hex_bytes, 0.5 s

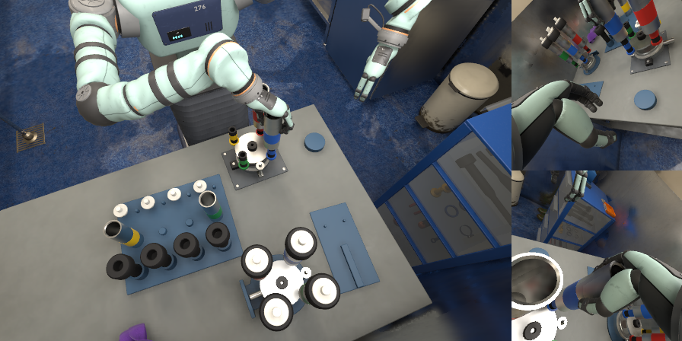R 28 551 373, 0 100 0, 94 0 -34, 34, tips 13 16 104, 20 62 105, 5 62 105. L 264 575 498, 0 100 0, 42 0 91, 43, tips 13 -11 104, 20 -67 105, 5 -67 105. Base. Camera 1578, -2 91 42, 100 2 0

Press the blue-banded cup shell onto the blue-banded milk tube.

8047F48DD7EC7FD7F9C437F180080D80080080080080080080080080080080080075A800800800800800800800800800800800800
